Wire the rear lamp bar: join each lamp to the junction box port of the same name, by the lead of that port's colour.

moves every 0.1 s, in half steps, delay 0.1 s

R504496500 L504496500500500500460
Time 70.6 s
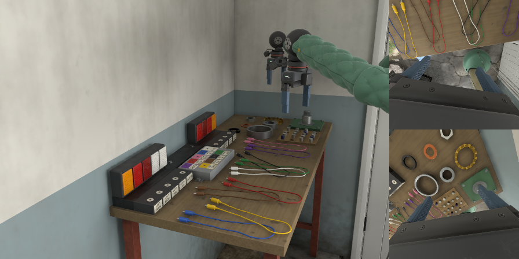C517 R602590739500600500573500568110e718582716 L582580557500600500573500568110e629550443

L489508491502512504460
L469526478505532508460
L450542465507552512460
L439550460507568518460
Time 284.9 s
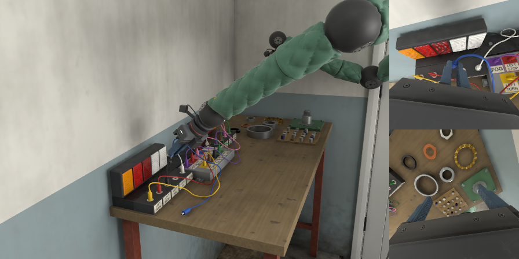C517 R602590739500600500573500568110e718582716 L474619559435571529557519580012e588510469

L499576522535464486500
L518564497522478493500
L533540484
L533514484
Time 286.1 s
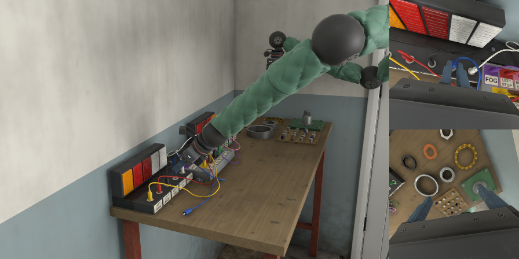C517 R602590739500600500573500568110e718582716 L478633560435570529542500591012e586516473

L500518502
L502516502
L504516500
L504516498
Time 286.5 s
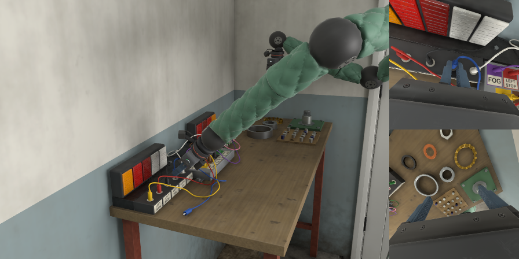C517 R602590739500600500573500568110e718582716 L477637560436571530542499591012e585518475

L502520500
L500526500
L500526500
hold
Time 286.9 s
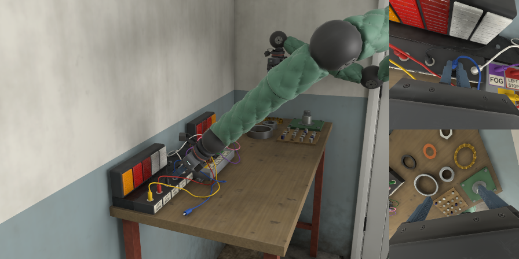C517 R603590739500600500573500568110e718582716 L477639560435570530542499591013e584519476

L502508498
L504502498
L504500498
hold
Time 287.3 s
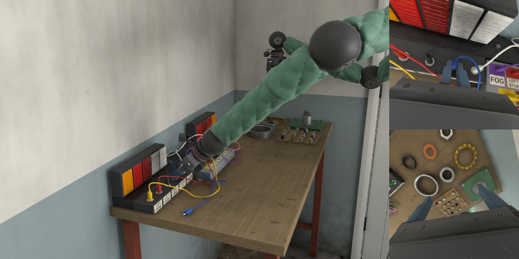C517 R602590739500600500573500568110e717582715 L477639560436570530542499591012e585520476

hold
hold
L504500500498498500516
hold
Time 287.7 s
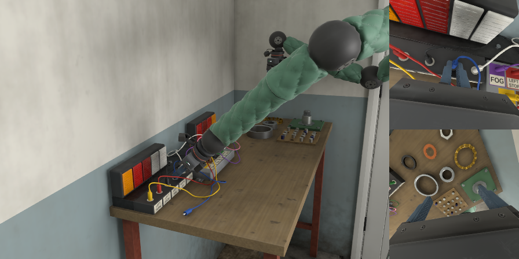C517 R602590739500600500573500568110e718582716 L477639560436570530542499591012e585519476

hold
L504494500
L508490497
L525468490
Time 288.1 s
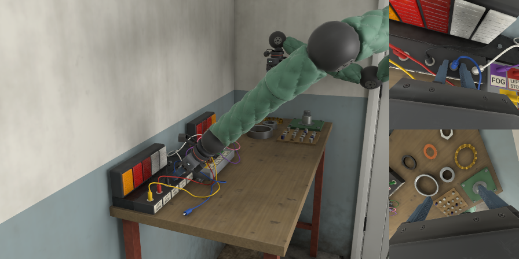C517 R602590739500600500573500568110e718582716 L477640560436571529541500591028e584519476

L545440481
L550408475494504502500
L546394475484510503500
L536410468462518504500
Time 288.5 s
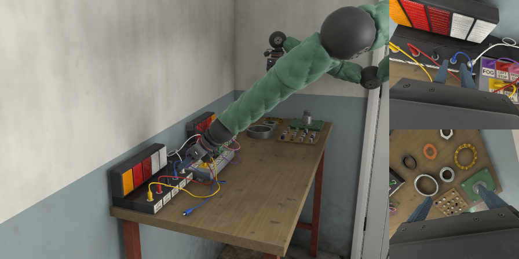C517 R602590739500600500573500568110e718582716 L485626557435571528543503590028e589512468

L526440462442528508500
L521464453428536507500
L522486438420542503500
L526502430414546498500
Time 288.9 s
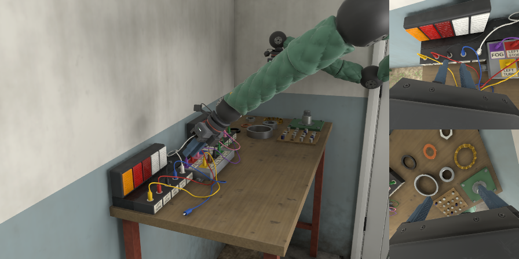C517 R602590739500600500573500568110e718582716 L490615548437577510559540570028e594504461

L526512430413548492500
L522520432413550486500
L520526435415550479500
L516534441416548473500
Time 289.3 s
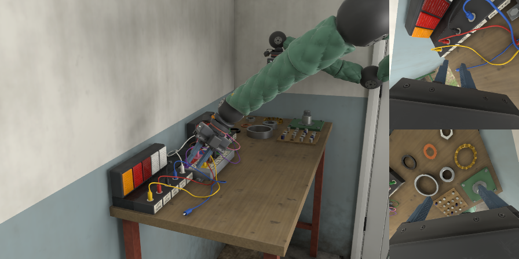C517 R602590739500600500573500568110e718582716 L494619533441579483579561512028e595504460

L510542445420546467500
L505550452421546461500e460550557
L499556460429542458500e456550567
L496556470441536462500
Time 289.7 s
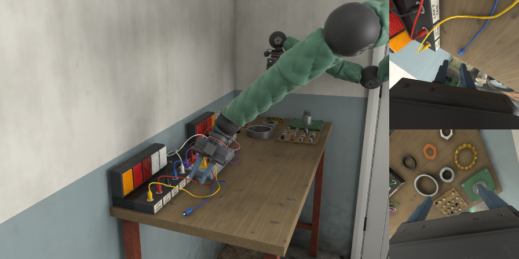C517 R602590739500600500573500568110e718582716 L496629522451576457585529456028e590510466

L497550478460524473500
L499538486477514483500
L499520492490506493500
L500508496
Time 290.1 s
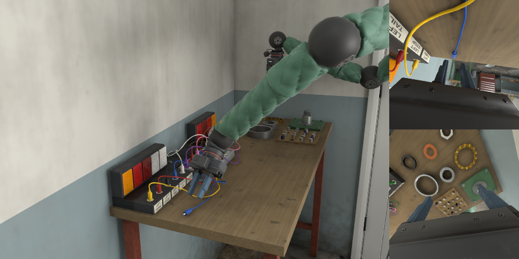C517 R602590739500600500573500568110e718582716 L495640518457571444579500439028e584518476

hold
hold
hold
hold
hold
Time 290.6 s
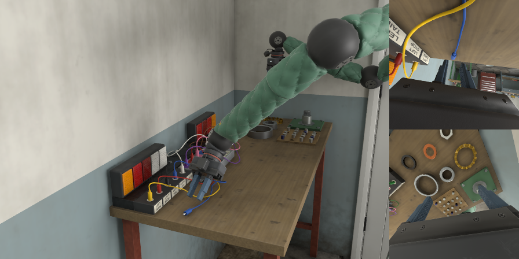C517 R602590739500600500573500568110e718582716 L494640518457571444579500439028e584518476

hold
L502496500
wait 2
L491512487
L478526473498502502500
L478532471
